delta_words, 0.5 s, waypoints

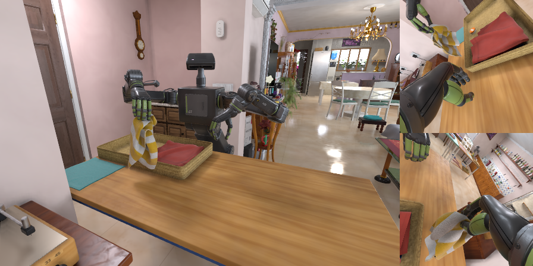R -243 198 846, -1 97 -25, 53 -21 -82, 2, tips 15 36 124, 28 52 126, 4 54 125, -13 47 121, -27 49 109. L 94 292 846, 0 100 -8, 99 -1 -12, 28, tips 15 -25 124, 21 -69 125, 4 -68 126, -13 -69 122, -27 -71 109. Base. Camera 1295, 0 31 95, 100 1 0

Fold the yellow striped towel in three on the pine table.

R left 1 up 55 away 35 tipnear 2 tipright 1 close 2t503531486i491484492m500491495r500500500l500500500 L right 0 close 1t499501500i500500500m500500500r500501500l500501500 B500500500
